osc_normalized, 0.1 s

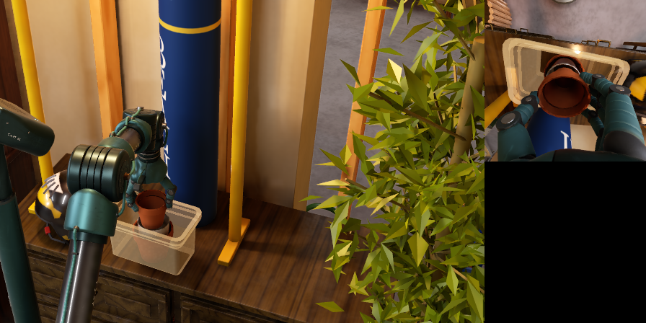R 191 631 211, -1 0 -100, -96 27 1, 78, tips 0 -51 144, 35 30 146, 12 44 147, -12 47 147, -35 33 147. Camera 242 -829 1437, 11 79 -60, 99 -10 4

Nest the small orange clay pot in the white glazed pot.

[0.001, -0.001, -0.075, -0.002, 0.000, 0.025, -0.01, 0.000, 0.000, 0.000, 0.000, 0.000, 0.000, 0.000, 0.000, 0.000, 0.000, 0.000, 0.000, 0.000, 0.000, 0.000]
